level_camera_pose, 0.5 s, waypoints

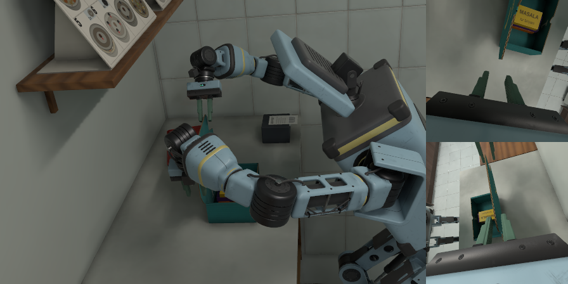R -113 760 1545, -5 77 -64, -99 3 12, 20. L -147 847 1249, 5 97 25, 99 -3 -11, 36. Base. Camera 1862, -6 48 87, 99 11 0
R472690636495577436401503512020 L463712562505597525599497489036 B500500500

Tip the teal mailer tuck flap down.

R471692635494577436401503512000
